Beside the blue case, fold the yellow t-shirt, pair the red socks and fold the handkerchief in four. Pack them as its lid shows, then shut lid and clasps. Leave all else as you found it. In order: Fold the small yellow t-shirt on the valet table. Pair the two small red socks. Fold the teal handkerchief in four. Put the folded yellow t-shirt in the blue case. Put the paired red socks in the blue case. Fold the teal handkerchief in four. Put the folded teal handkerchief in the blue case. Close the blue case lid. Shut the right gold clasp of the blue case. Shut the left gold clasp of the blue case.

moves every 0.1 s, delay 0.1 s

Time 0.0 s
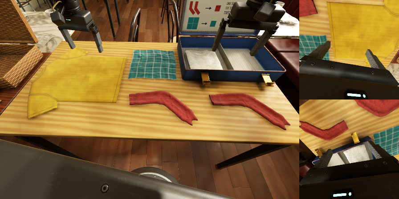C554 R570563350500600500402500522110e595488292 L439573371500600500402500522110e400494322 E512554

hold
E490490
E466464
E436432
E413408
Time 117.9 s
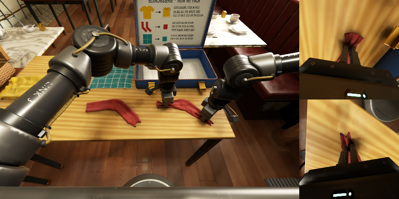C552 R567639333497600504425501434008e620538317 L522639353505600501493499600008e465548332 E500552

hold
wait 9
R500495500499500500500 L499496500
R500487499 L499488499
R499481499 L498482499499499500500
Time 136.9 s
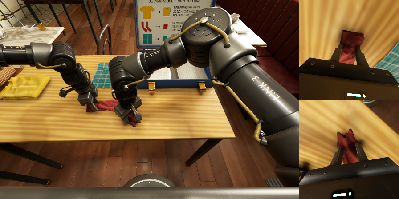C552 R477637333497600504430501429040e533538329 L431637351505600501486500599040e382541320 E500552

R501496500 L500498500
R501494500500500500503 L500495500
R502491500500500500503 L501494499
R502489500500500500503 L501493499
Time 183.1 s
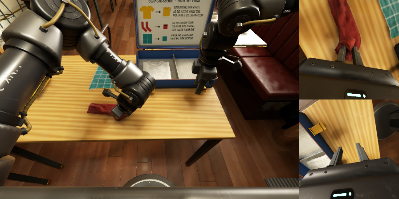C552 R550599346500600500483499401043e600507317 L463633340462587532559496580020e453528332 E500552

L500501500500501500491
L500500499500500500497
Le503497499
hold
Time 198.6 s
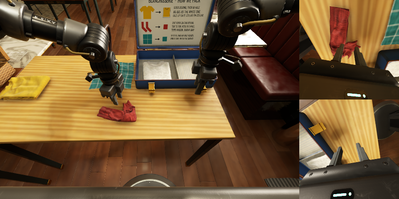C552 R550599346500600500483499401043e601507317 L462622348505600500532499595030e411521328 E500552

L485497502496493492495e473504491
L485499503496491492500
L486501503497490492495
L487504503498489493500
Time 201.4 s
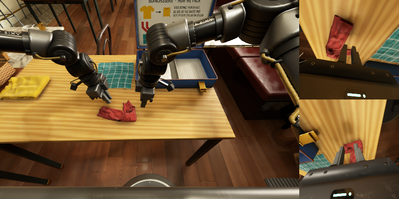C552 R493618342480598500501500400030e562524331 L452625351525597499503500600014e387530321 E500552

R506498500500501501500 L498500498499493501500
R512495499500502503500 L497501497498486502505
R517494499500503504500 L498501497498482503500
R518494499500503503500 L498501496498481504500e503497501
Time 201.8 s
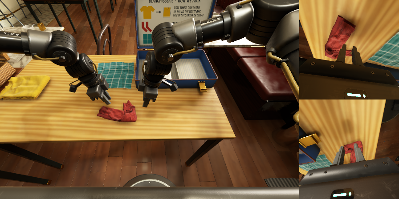C552 R496617341477597501500500400030e567524331 L451626350524597501490502599019e387530321 E500552

R517495500500502503500 L497500496497481503500
R515495500500502503500 L496501496497482503504
R515495500500503503500 L496502496498482503500
R515494499500503503500 L497501496498482503500
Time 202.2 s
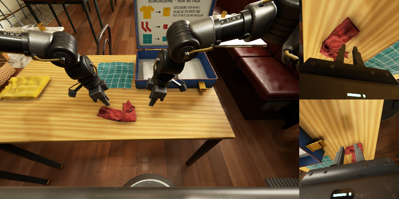C552 R503615341473596502496500400030e577524330 L449626348519598503463504593023e388529321 E500552

R516494499500502504500 L497500496498482503500
R516494499500502504500 L497501496497482503504
R516495500500502503500 L497501496497482504500
R516495500500503503500e521497493 L497501496498482504500e507496503
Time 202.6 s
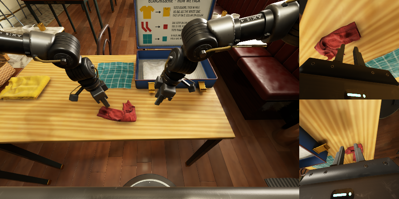C552 R509612341468595503492500400030e587524329 L448627347513599504440505580027e388530321 E500552

R516495500500503503500 L497501495498482503500e505496502
R516494499500502503500 L497501495498482503505
R516494499500502503500 L496501495497482503500
R516495500500502503500 L496501496497482503500
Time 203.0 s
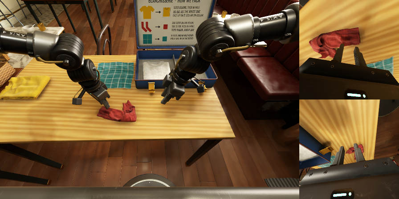C552 R516610341464593504489500401030e597523326 L447627345508600504421504561032e391529323 E500552

R516495500500502503500 L497501496498482503500
R516494500500503503500 L497501496498482503504
R516494500500503504500 L497501495498482503500
R514495499500502503500 L497501495498483503500
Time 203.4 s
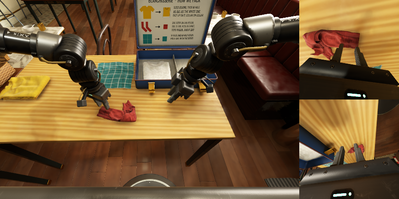C552 R523608341460591506485500401030e606524322 L445627343503600501408502539036e392529323 E500552

R509497499500501502500 L498500497498489502500
L499500499499496501500
hold
hold
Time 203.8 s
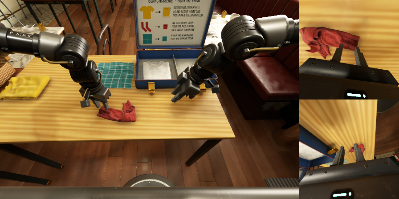C552 R526607341457590507484499401030e612525319 L444628342500600500403500526036e393530324 E500552

R500500500 L500506500
L500511500e504506503
L499514501e503507503
L499514502
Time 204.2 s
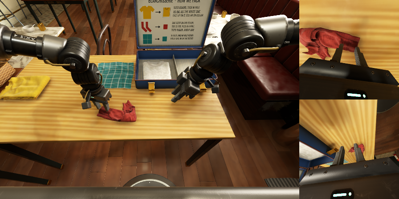C552 R526607341458590507484499401030e612525319 L444631342500600500404500526036e394531325 E500552

L499514501
L499513500
L500508500
L500503500
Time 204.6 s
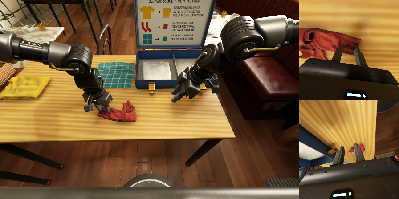C552 R526607341458590506484499401030e612525319 L444636343500600500404500526036e395535326 E500552

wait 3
L500500500
L500502500
L500503500
L500503500
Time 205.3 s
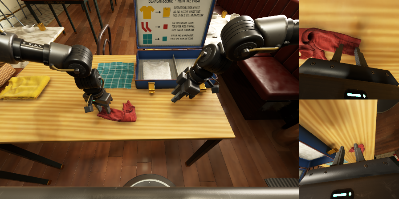C552 R526607341458590506484499401030e612525319 L444637343500600500404500526036e395536326 E500552

L500503500
L500503500
L500503500
L500503500
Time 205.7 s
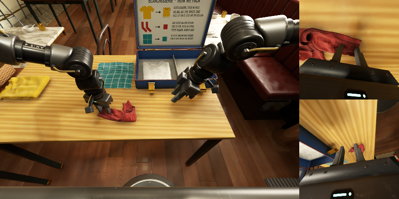C552 R526607341458590507484499401030e612525319 L444638343500600500404500526036e395537326 E500552

hold
hold
L500503500
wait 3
L500503500500500500496
L501503499
L501503499500500500492
L502503499
L501503499500500500496
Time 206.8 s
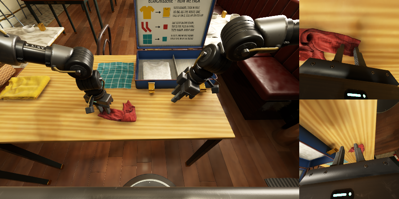C552 R526607341458590507484499401030e612525319 L444638343500600500404500526028e395537327 E500552

L502503499
L501503499500500500495
L502503499
L501503500500500500496
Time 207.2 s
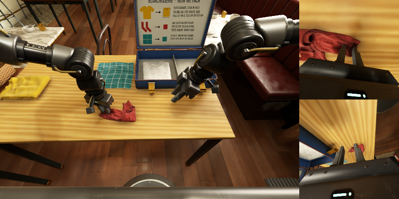C552 R526607341458590507484499401030e612525319 L445638343500600500404500526020e395537327 E500552

L502503499
L501503499499500500495
L502503499
L502503499500500500496
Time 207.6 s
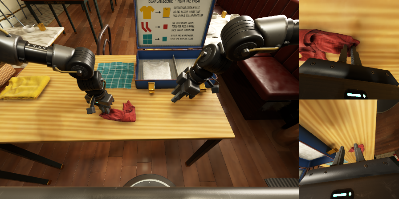C552 R526607341458590507484499401030e612525319 L445638342500600500404500526013e396537327 E500552

hold
L502503499500500500495
L502503499499500500495
hold
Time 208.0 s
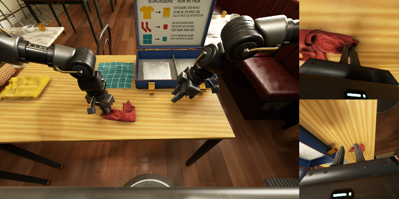C552 R526607341458590507484499401030e612525319 L446638342499600501404499526007e397537327 E500552

hold
L501503500500500499500
hold
L500503499
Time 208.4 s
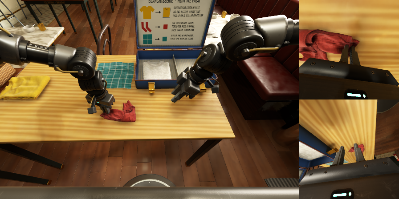C552 R526607341458590507484499401030e612525319 L446638342500600500404500526007e397537327 E500552

hold
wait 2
L501498499500500499500
L503493499500500498500
L504488499500500497500
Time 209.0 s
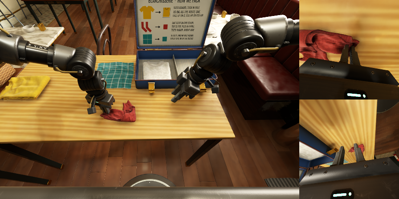C552 R526607341458590507484499401030e612525319 L446638342500600500404500526007e396537327 E500552

L504485499499499496500
L505483499500499496500
L506483499500500496500
L506482500500500495500
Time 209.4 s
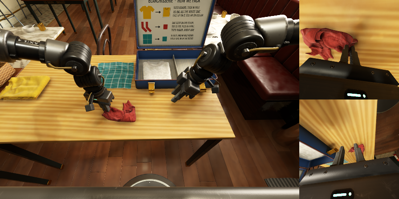C552 R526607341458590506484499401030e612525319 L449631342506600500404506526007e393533325 E500552

L507481500499499495500
L507480499499499495500
L508479498500499494500
L509477499500499493500e490488491
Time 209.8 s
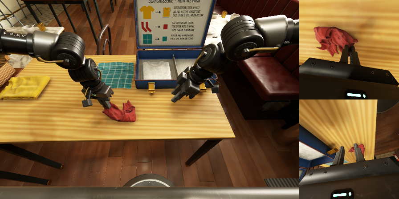C552 R526607341458590506484499401030e612525319 L451624341512599499404512525007e390531323 E500552

L510476499500499492500
L513473499500499491500
L514472498500499491500
L514471499500498491500
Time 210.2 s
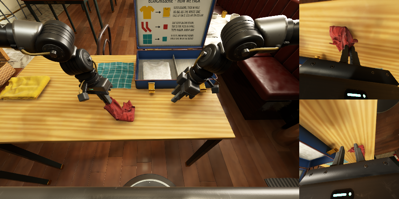C552 R526607341458590506484499401030e612525319 L455614341523597500405522524007e386526319 E500552

L514470499500498490500
L514470499499498490500
L514469499499498490500e492491490
L513470499499498491500
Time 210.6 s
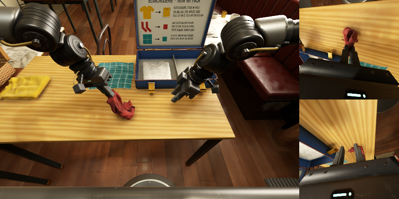C552 R526607341458590506484499401030e612525319 L461602340536593501409535521007e381524315 E500552

L512470500499498492500
L511470500498498492500
L511469501498498492500
L511468501498498493500
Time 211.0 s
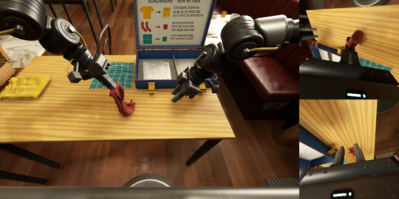C552 R526607341458590506484499401030e612525319 L466589340547588500413546518007e378520311 E500552

L511469501498497493500
L511470502498497494500e497499498
L510471502499497494500e499521508
L509471502499497494500e504542519
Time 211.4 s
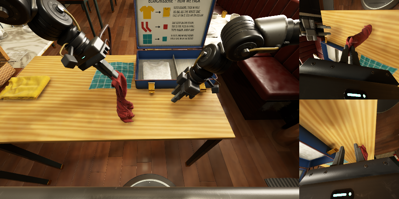C552 R526607341458590507484499401030e612525319 L471576341555584500417554513007e377519310 E500552

L507471503498496494500e513552526
L505477503498497496500e519543525
L504488501e513524515
L503496499499500499500e505508505
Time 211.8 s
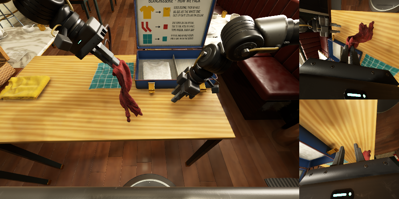C552 R526607340458590506484499401030e612525318 L474565342561579501421561508007e381536318 E500552

L501499499
hold
hold
hold
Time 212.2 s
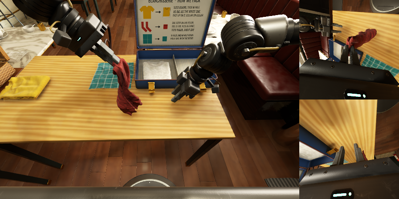C552 R526607341458590507484499401030e612525319 L474564342562579500421561507007e383538320 E500552

hold
hold
hold
R500500500
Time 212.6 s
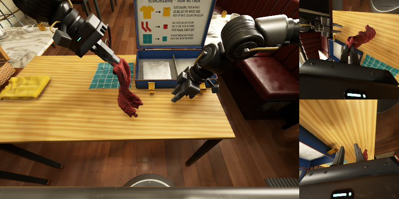C552 R526607341458590507484499401030e612525319 L474564342562579500421561508007e383538319 E500552

hold
hold
hold
hold
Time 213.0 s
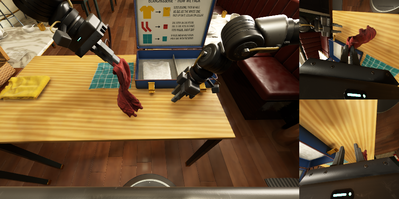C552 R526607341458590506484499401030e612525319 L474564342562579500421561508007e383538319 E500552

hold
hold
hold
hold
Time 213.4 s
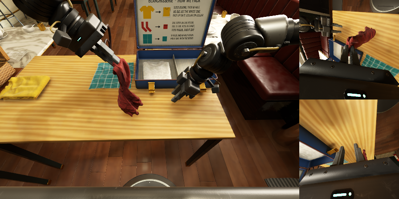C552 R526607341458590506484499401030e612525319 L474564342562579500421561508007e383538319 E500552

hold
hold
hold
hold
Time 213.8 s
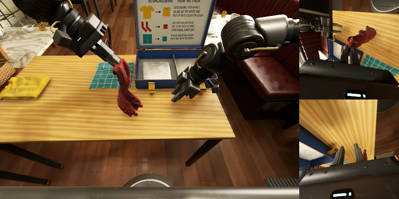C552 R526607341458590506484499401030e612525319 L474564342562579500421561508007e383538319 E500552

hold
hold
hold
hold
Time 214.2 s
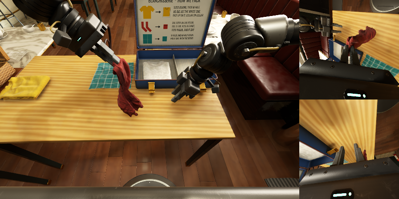C552 R526607341458590506484499401030e612525319 L474564342562579500421561508007e383538319 E500552

hold
hold
hold
hold
hold
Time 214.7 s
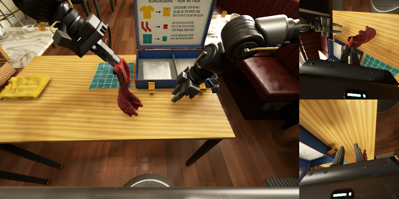C552 R526607341458590506484499401030e612525319 L474564342562579500421561508007e383538319 E500552

hold
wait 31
L501500510501501500500e501494500
L503500520502501500500e503488500
L503500524502502500500e505484500
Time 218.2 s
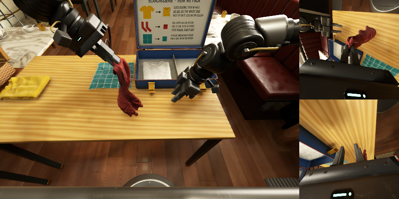C552 R526607341458590507484499401030e612525319 L474564343562579500421561508007e383537319 E500552

L502501521502502500500e504488500
L501501518e504489500
L500501514502501500500e503492500
L499501510e501493499
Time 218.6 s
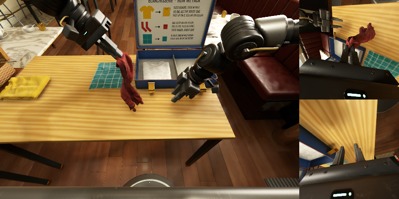C552 R526607341458590506484499401030e612525319 L475564353561579500422561512007e385530320 E500552

L499501506e499495498
L498503502e497499498
L497505499
L495508497
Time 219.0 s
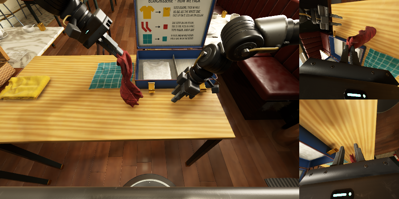C552 R526607341458590506484499401030e612525319 L475565355561579501422561513007e385529319 E500552

L494510495
L493513494
L493514493
L492515493
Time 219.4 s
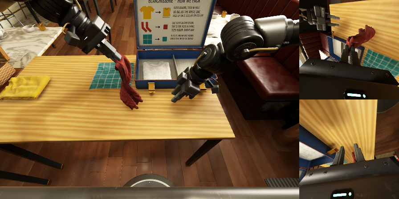C552 R526607341458590506484499401030e612525319 L473569353561579501422561513007e382533318 E500552

L491515492
L490516491
L490516489
L489517488499499501500
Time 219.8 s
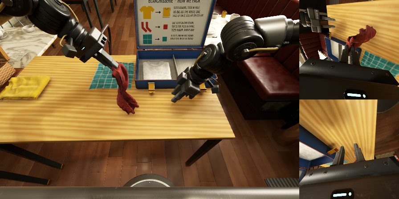C552 R526607341458590506484499401030e612525319 L469576350561579501422561513007e377537315 E500552

L487517487
L486519486499499501500
L485520487498498501500
L485521488498498502500
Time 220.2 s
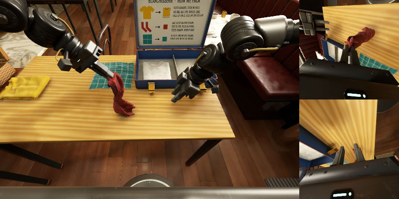C552 R526607341458590506484499401030e612525319 L464583345560580501421560512007e371542311 E500552

L484520490498498502500
L484521492498498501500
L483521494498497500500e485508485
L482522496498497500500
